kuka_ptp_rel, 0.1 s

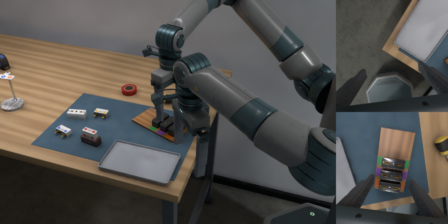R joints -30 136 31 105 125 -73 95, 547 -368 80, 0 0 -100, -88 -48 0, 87. L joints 112 0 -89 72 111 -97 74, 593 -108 112, 0 0 -100, 0 -100 0, 128. Torso joints 446. Camera 909 549 761, -30 -76 -57, -93 36 0

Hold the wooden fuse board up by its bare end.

R: PTP_REL {A1 -0.60, A2 -0.75, A3 0.03, A4 0.68, A5 -0.83, A6 0.97, A7 0.88}
